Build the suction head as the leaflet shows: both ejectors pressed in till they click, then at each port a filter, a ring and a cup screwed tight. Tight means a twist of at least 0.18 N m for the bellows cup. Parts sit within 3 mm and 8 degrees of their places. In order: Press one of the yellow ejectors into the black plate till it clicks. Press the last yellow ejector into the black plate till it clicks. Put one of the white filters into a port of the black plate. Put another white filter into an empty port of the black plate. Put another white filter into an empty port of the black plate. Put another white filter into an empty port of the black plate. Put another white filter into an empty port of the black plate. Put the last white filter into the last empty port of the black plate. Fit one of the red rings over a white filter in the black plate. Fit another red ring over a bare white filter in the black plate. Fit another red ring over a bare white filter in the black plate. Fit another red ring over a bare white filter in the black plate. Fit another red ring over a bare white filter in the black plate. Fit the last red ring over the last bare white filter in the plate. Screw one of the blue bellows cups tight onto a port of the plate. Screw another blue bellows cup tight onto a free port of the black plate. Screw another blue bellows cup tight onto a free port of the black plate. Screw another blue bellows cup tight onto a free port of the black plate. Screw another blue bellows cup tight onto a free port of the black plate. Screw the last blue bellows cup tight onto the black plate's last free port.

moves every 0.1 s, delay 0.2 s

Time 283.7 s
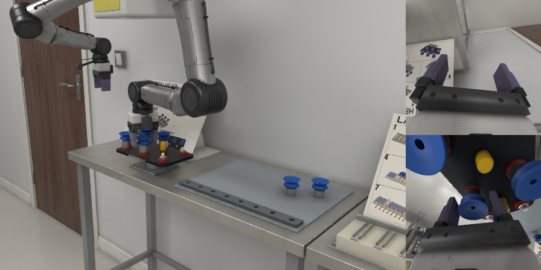C515 R448605585500600500583500556061e499552521 L389573688500600500450500586094e339502628

R500500501500443500460
R501500500500464501460
R500500499499487501460
R499499499499498500460
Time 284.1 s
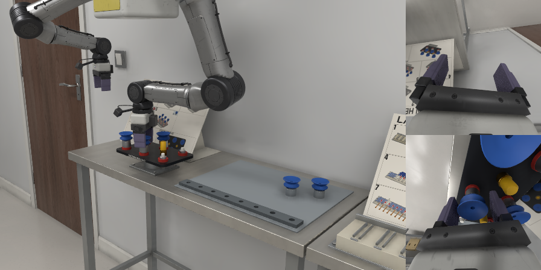C515 R448605585501600501514499599061e513549537 L389573688500600500450500586094e339502628

R500500501500501500460
R500500500500501500490
R500499501500504500490
R499499501500525500490
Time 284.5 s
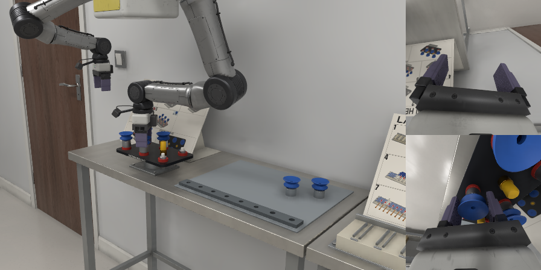C515 R448605585500600500510500599050e514549539 L389573688500600500450500586094e339502628

R499499501500547500500
R499499501500558500500
R499499501501561500500e467505465
R499499501501561500500
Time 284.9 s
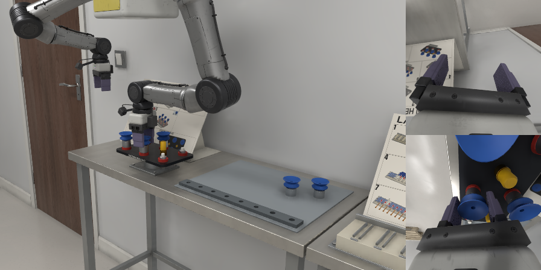C515 R448605585500600500552500585050e509550532 L389573688500600500450500586094e339502628

R500499501501561500500
R500499501500561500500
R500499501500561500500e459498475
R500499501500561500500
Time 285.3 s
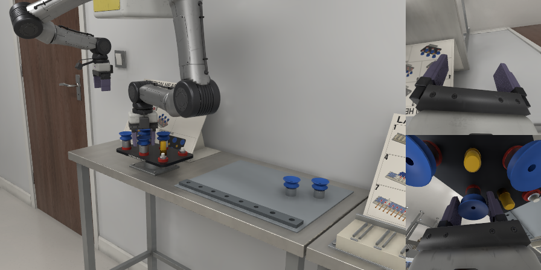C515 R448605585500600500599500514050e494552518 L389573688500600500450500586094e339502628

R500499501500561500500
R500499501500561500500e455492484
R500499501500560500500
R501499501500560500500
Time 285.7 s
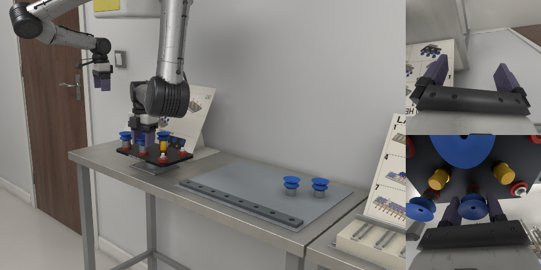C515 R448605585500600500573500431050e475550508 L389573688500600500450500586094e339502628

R501499501500560499500e452486494
R501499501500560499500
R501499501500560500500e452483502
R501499501500561500500
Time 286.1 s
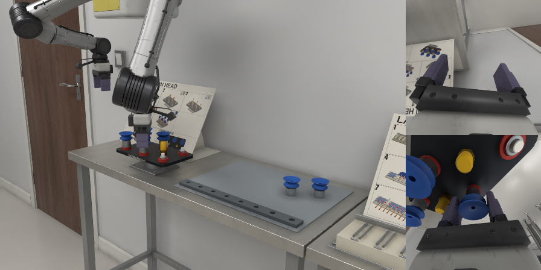C515 R448605585500600500494500400050e456545505 L389573688500600500450500586094e339502628

R501499500500560500500e452478510
R501499500500560500500
R500499500500560500500e454475519
R500499500500560500500
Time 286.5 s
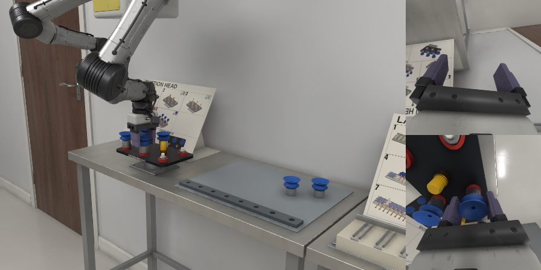C515 R448605585500600500419500442050e435537507 L389573688500600500450500586094e339502628

R500499500500556500511e461474525
R500499500500536500500
hold
hold
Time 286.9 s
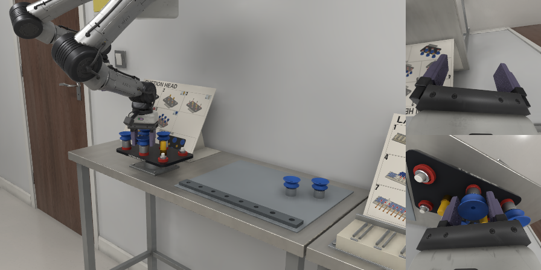C515 R448605585500600500402500520050e416526517 L389573688500600500450500586094e339502628

hold
R500500500500500500500
hold
R500500500
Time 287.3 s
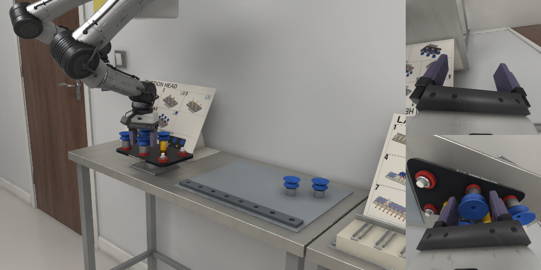C515 R448605585500600500403500525061e414524519 L389573688500600500450500586094e339502628

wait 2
R499500500500475500500e517513487
R499500500500451500500
R501500499499440500500e545528474
R500500500500439500500
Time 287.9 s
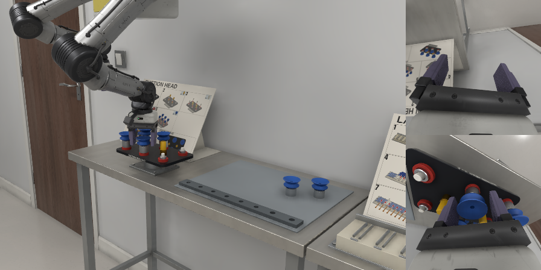C515 R447605585500600500400500502061e417526517 L389573688500600500450500586094e339502628

R500501500500439500500e550526483
R500501500500440500500
R501500500500440500500e551523493
R500500500499440501500
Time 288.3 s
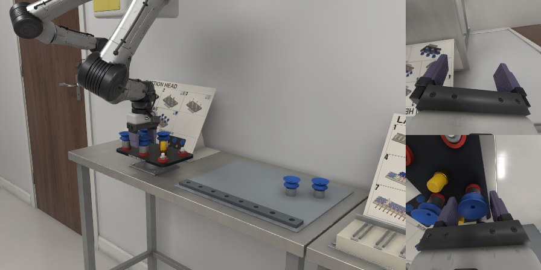C515 R447605585501600500435501424061e435537507 L389573688500600500450500586094e339502629

R501500499499440501500e551518501
R500500500500440501500
R500500500500440500500e550513508
R500500501500440500500
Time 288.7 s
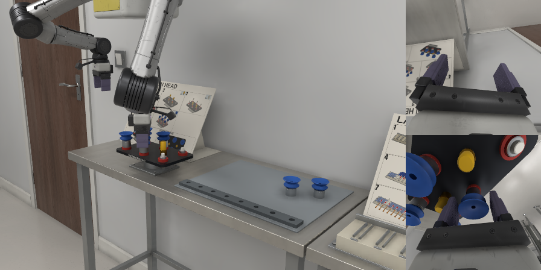C515 R448605585500600500518500402061e456545505 L389573688500600500450500586094e339502628

R501501501500440500500
R500501500500440501500e545508519
R500500500499440501500
R501499501499440500500
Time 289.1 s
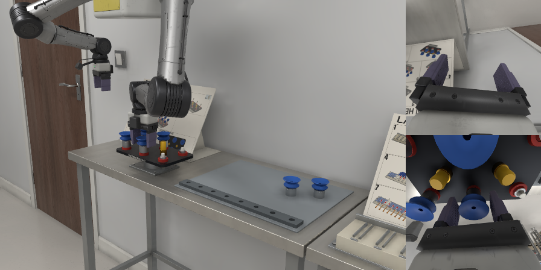C515 R448605585501600501587500451061e476550509 L389573688500600500450500586094e339502628

R500500501500440500500e541501528
R499500500500440500500
R500500500500440500500
R499500501499440501500
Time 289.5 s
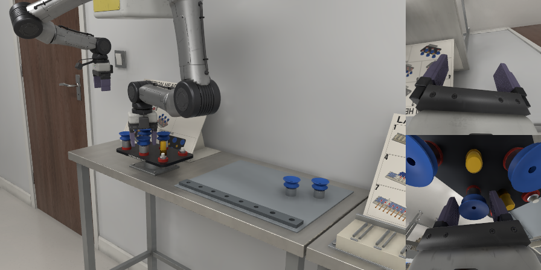C515 R448605585501600500593499536061e494552518 L389573688500600500450500586094e339502628

R500500501499440501500e534494539
R501500501500444500460
R501500500500464500460
R499499500499487501460
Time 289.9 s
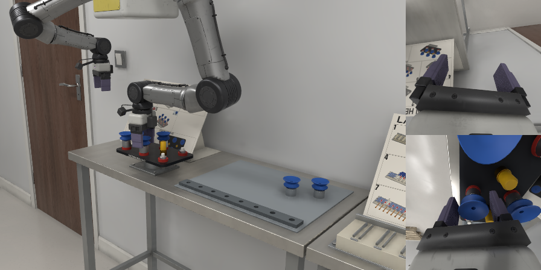C515 R448605585500600500531500595061e509550532 L389573688500600500450500586094e339502628

R498500500500498501460
R500500500500501500460
R500500500500501500490
R500500500500504500490
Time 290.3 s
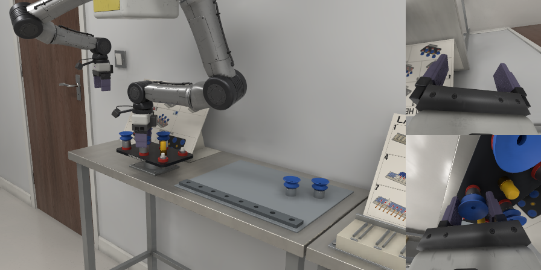C515 R448605585500600500510500600049e514549539 L389573688500600500450500586094e339502628

R500500501500523500490
R500500501500543500500
R500500501500554500500
R500500500500556500500e470505468
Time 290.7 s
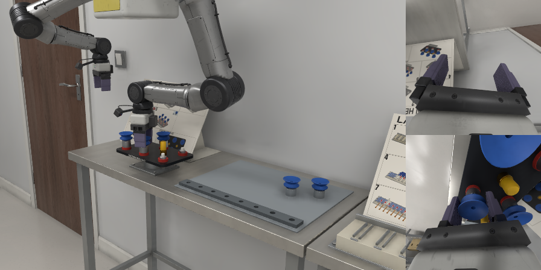C515 R448605585500600500532500595049e512549536 L389573688500600500450500586094e339502628

R500500500500556500500
R500500501500555500500
R500500500500555500500
R500500500500556500500e464498476
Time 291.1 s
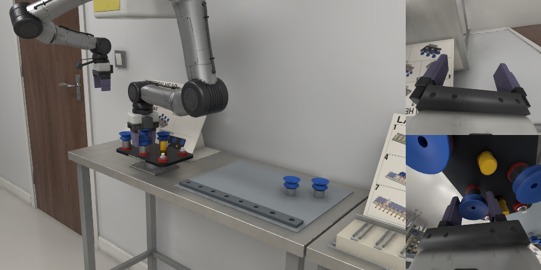C515 R448605585500600500591500542049e499552522 L389573688500600500450500586094e339502628

R500500500500556500500
R500500500500555500500
R499500500500555500500e460494484
R499500500500555500500
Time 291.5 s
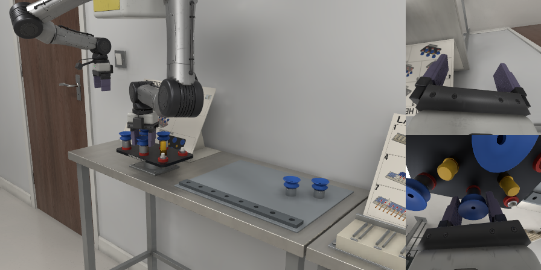C515 R448605585500600500593500463049e484551512 L389573688500600500450500586094e339502628

R499500500500555500500
R499500500500556500500e456490491
R499500500500556500500
R499500500500555500500
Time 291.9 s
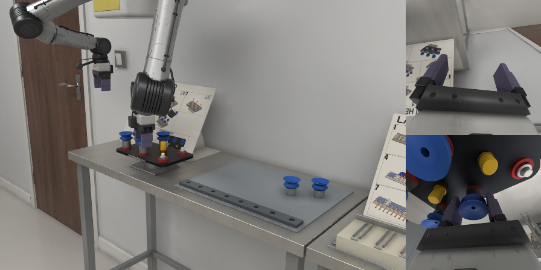C515 R448605585500600500537500407049e466548506 L389573688500600500450500586094e339502628

R499500501500555500500e455484501
R499500501500556500500
R499500501500555500500e455481508
R499500501500555500500
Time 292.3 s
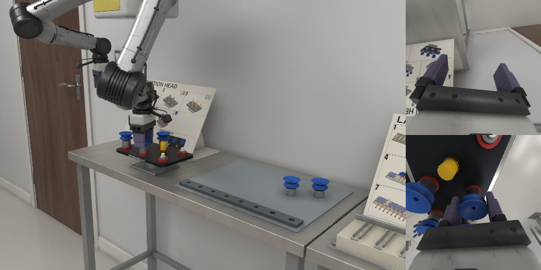C515 R448605585500600500458500409049e447542505 L389573688500600500450500586094e339502628

R499500501500556500500e457477515
R499500501500554500500
R499500500500544500500
R499500500500531500500e478486514
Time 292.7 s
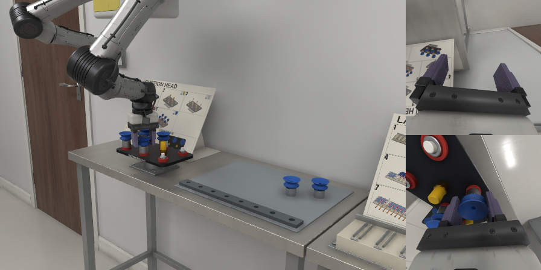C515 R448605585500600500405500469049e428533510 L389573688500600500450500586094e339502628

R499500500500518500500
hold
hold
R499500501500502500513
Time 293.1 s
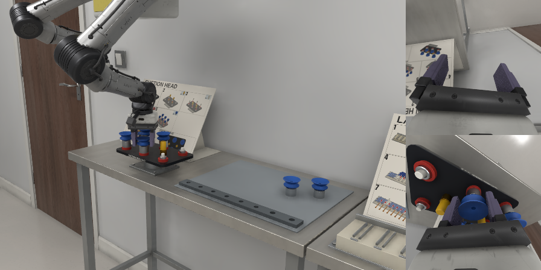C515 R448605585500600500400500506048e418527515 L389573688500600500450500586094e339502628

hold
hold
hold
R500499501
hold
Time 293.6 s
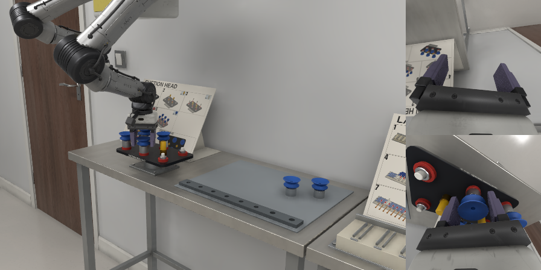C515 R447605585500600500400500507059e418527516 L389573688500600500450500586094e339502628

R500498501
R500487500
R502475499500499500507
R512472495501493500500e502498488
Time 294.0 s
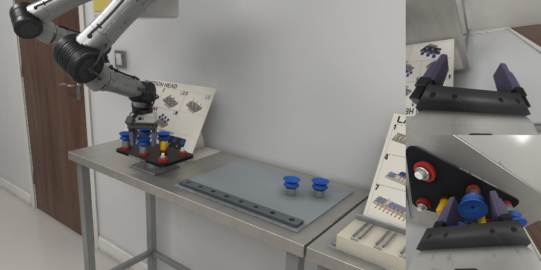C515 R447604585500600500400500507061e418526516 L389573688500600500450500586094e339502628

R524477491500486500500e515509483
R537489485500479500500e530519479
R543500483500474500500e542524477
R547505480500472500500e550525475
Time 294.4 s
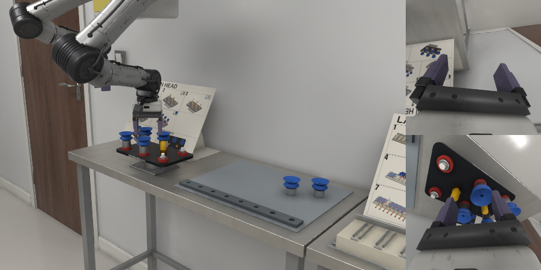C515 R454594582500600500400500494068e418526512 L389573688500600500450500586094e339502629

R548506480500472500500e553523475
R547506480500472500500e554519475
R547506481500472500500e556514476
R547505481500472500500e557509477
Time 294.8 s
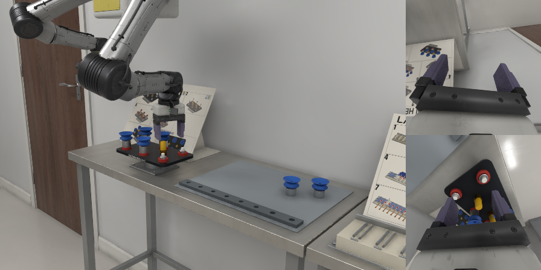C515 R473596574500600500411500455068e437536501 L389573688500600500450500586094e339502628

R547505481500473500500e558504477
R547505480500473500500
R547505480500472500500
R546506481500472500500
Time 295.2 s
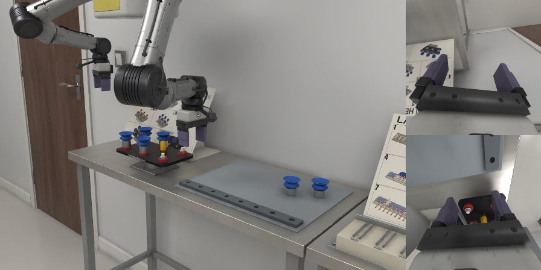C515 R493598565500600500436500423068e461540490 L389573688500600500450500586094e339502629

R546506481500473500500
R546505481500473500500
R546505480500472500500
R546505481500472500500
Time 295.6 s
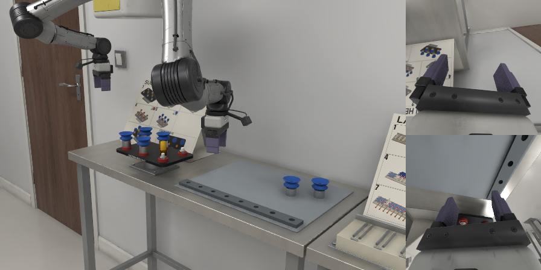C515 R512600556500600500472500404068e484537482 L389573688500600500450500586094e339502628

R546505481500473500500
R546505481500473500500
R547505480500472500500
R547505480500472500500
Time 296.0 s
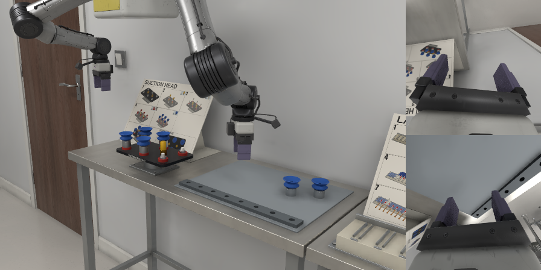C515 R531603548500600500512500401068e503529476 L389573688500600500450500586094e339502628

R546505481500473500500
R544505482500473500500
R542505483500474500500
R534504485500479500500
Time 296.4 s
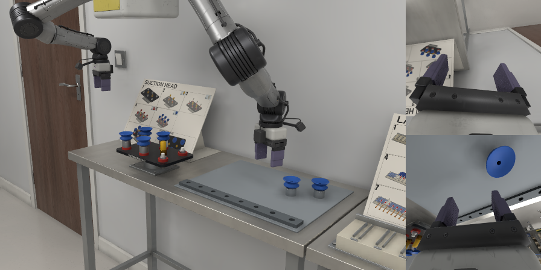C515 R551605539500600500550500414068e517521474 L389573688500600500450500586094e339502628

R525502489500485499500
R514502494500491499500
R508501497500495500500
R503500499
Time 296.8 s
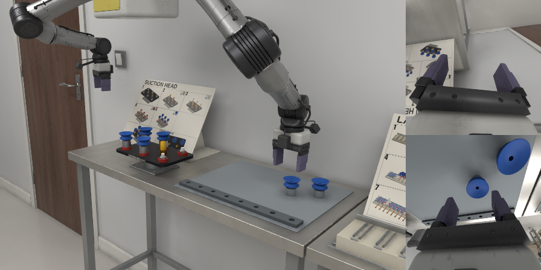C515 R564606533500600500572500431068e525517475 L389573688500600500450500586094e339502628

hold
hold
hold
R500510499
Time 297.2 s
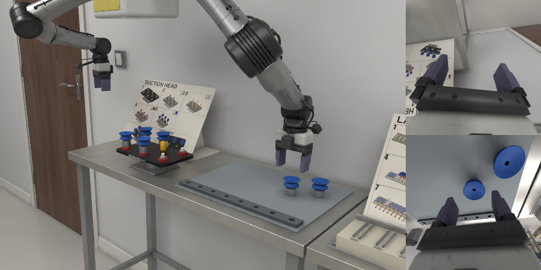C515 R565606533500600500574500433068e526517476 L389573688500600500450500586094e339502628

R500521498
R499526499
R500525500
R500521500
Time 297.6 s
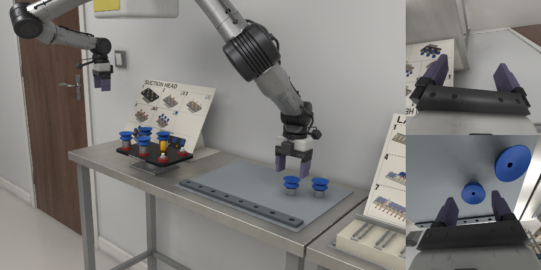C515 R565612532500600500574500433068e525519477 L389573688500600500450500586094e339502628

R500516500500500500460
R500510499499500500460
R500506500500500500460
hold
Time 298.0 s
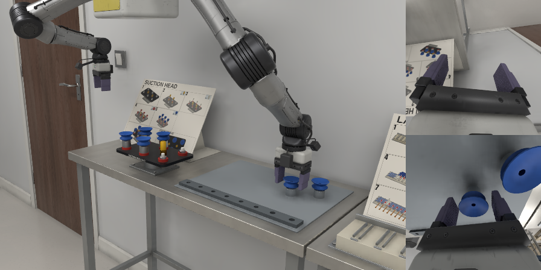C515 R565620532499600500574501433068e524524482 L389573688500600500450500586094e339502628

hold
R501500500500500499460
R500500500500500500460
R500500500500500500490
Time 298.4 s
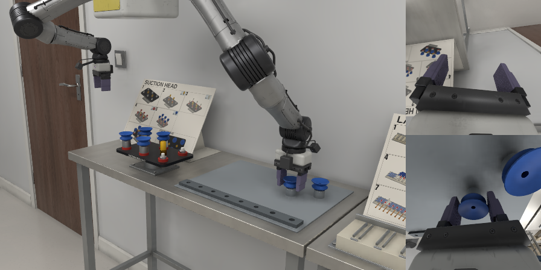C515 R565621532500600500574500433051e523525483 L389573688500600500450500586094e339502628

R500500500500500500490
R500500500500500500490
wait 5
R496490502500496500500
R490480506500490500500
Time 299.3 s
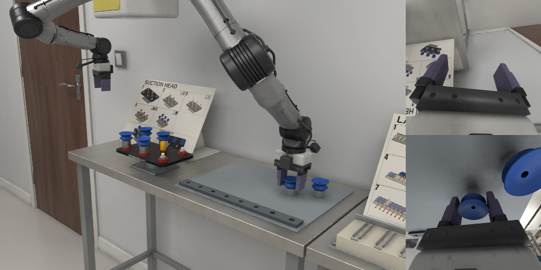C515 R565621532500600500574500433050e523525483 L389573688500600500450500586094e339502628

R479480512500476500500
R468486519500463500500
R462490524500456500500
R461490524500455500500
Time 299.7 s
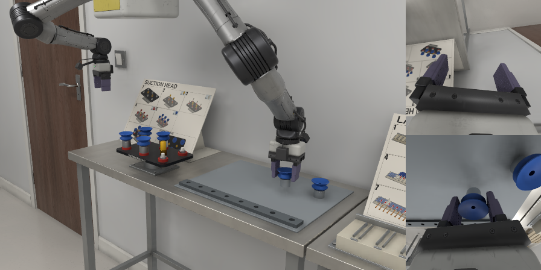C515 R559615536500600500588500453050e524521479 L389573688500600500450500586094e339502628

R461489524500455500500
R461489524500455500500
R461490524500456501500
R461490524500456501500
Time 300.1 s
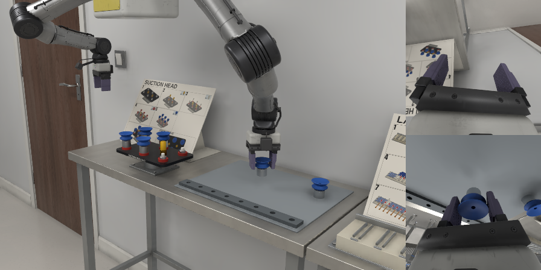C515 R543610546500600500599500517050e525520479 L389573688500600500450500586094e339502629

R461490524500455500500
R461490524500455500500
R461490524500455500500
R461490524500456500500
